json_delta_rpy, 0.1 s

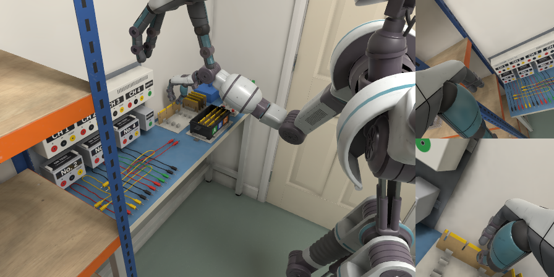R 772 -535 917, 28 -7 -96, 93 -25 29, 12, tips 21 42 153, 29 74 154, 6 74 154. L 496 152 1416, 0 0 -100, -100 0 0, 119, tips 21 14 152, 30 -130 154, 6 -130 154. Base. Camera 273 730 1651, 20 -79 -58, -96 -28 4

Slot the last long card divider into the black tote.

{"right": {"position": {"x": 5.4, "y": -0.5, "z": -1.0}, "rotation": {"roll": 0.0, "pitch": -0.2, "yaw": 0.0}}}
